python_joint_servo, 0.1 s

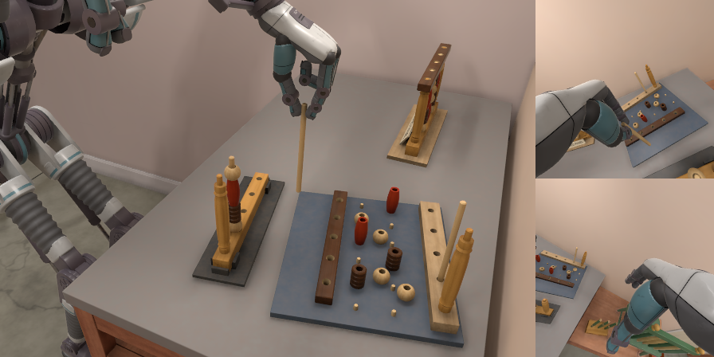R joints 130 64 -50 105 -98 107 -145, 644 -391 512, 0 0 -100, 100 0 0, 119, tips 21 -14 152, 30 130 154, 6 130 155. L joints 138 29 -92 109 68 -92 92, 735 -11 277, 1 -1 -100, -97 -22 -1, 0, tips 21 -44 153, 24 -69 155, 9 -56 79. Torso joints 376. Base. Camera 1012 -674 627, -38 73 -57, 89 46 0
right.servo_j([2.273, 1.119, -0.868, 1.836, -1.714, 1.867, -2.522])
right.gripper.move(0.119)
right.move_thumb(0.021, -0.014, 0.152)
right.move_index(0.030, 0.130, 0.154)
right.move_middle(0.006, 0.130, 0.155)
left.servo_j([2.400, 0.511, -1.599, 1.904, 1.180, -1.608, 1.603])
left.gripper.move(0.000)
left.move_thumb(0.021, -0.044, 0.153)
left.move_index(0.024, -0.069, 0.155)
left.move_middle(0.009, -0.056, 0.079)
torso.move(0.376)
base.move(0.000, 0.000, 0.000)

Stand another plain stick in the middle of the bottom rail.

right.servo_j([2.271, 1.119, -0.869, 1.836, -1.714, 1.867, -2.522])
left.servo_j([2.411, 0.491, -1.586, 2.008, 1.215, -1.667, 1.712])
left.move_thumb(0.022, -0.052, 0.150)
left.move_index(0.025, -0.060, 0.152)
